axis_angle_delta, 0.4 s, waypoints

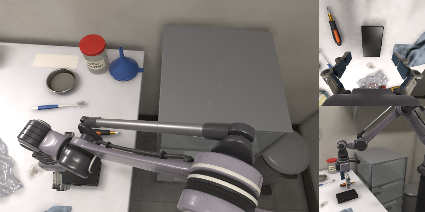R 497 224 839, 0 0 -100, -71 70 0, 106. Camera 224 168 1525, 32 -33 -89, -67 -74 3

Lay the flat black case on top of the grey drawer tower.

position: 0.0 0.0 -6.1; rotation: 0.01 0.20 -0.98 0.1
